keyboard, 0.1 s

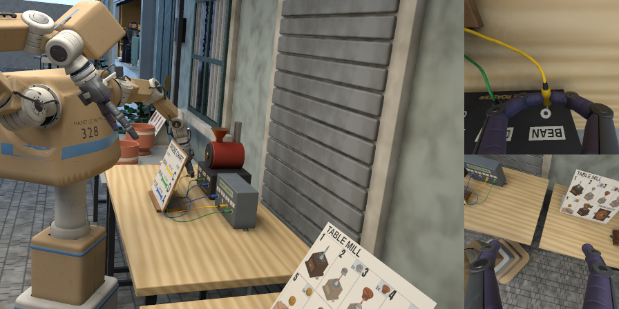R -248 242 1159, 54 81 25, 51 -7 -86, 126, tips 0 -74 146, 0 74 147. L -135 658 2189, 28 95 9, -32 0 95, 6, tips 0 19 130, 0 -4 130. Base. Camera 710, 2 23 97, 100 -9 0

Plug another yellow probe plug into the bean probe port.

L> d1 r1 e1 j1 x6
